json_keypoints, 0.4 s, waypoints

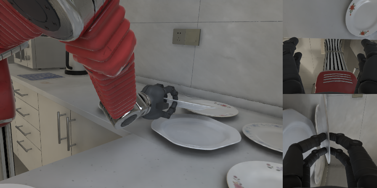R 465 -409 943, 98 15 -9, 9 1 100, 0, tips 18 -13 144, 18 1 144, -18 1 144, -18 -13 144. L 467 66 1111, 0 0 -100, 0 -100 0, 126, tips 18 74 147, 18 -74 147, -18 -74 147, -18 74 147. Camera -78 -808 1120, 70 67 -24, 70 -71 5
{"right": {"points": [346.7, -427.2, 953.9, 463.9, -408.9, 933.2, 465.6, -408.7, 953.1], "thumb": [18.4, -12.8, 143.7], "index": [18.4, 0.7, 143.7], "middle": [-18.4, 1.0, 144.1], "ring": [-18.4, -13.3, 144.0]}, "left": {"points": [467.4, 66.3, 1230.9, 467.2, -6.6, 1110.9, 467.0, 139.5, 1111.0], "thumb": [18.4, 74.0, 146.6], "index": [18.4, -74.0, 146.6], "middle": [-18.4, -74.0, 146.6], "ring": [-18.4, 74.1, 146.5]}}

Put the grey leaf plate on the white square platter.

{"right": {"points": [310.5, -469.4, 948.1, 429.6, -469.2, 929.9, 430.9, -469.2, 949.9], "thumb": [18.4, 10.3, 132.1], "index": [18.4, -35.3, 110.7], "middle": [-18.4, -37.0, 109.1], "ring": [-18.4, 24.7, 119.1]}, "left": {"points": [466.8, 66.6, 1231.1, 466.8, -6.4, 1111.1, 466.6, 139.7, 1111.1]}}
